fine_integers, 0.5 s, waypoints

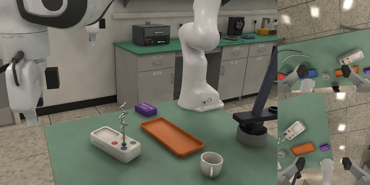R 529 -316 340, 0 0 -100, 0 -100 0, 80. L 678 155 274, 0 0 -100, 0 -100 0, 76. Camera 580 640 477, -22 -91 -35, -97 24 -1
52859,-31615,34005,-31414,-3,-6,8000,67831,15503,27400,-31415,-3,3,7648

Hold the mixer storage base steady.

52383,-28940,30371,-30960,-4037,-480,6800,64852,13522,24201,-31522,-953,2085,6548
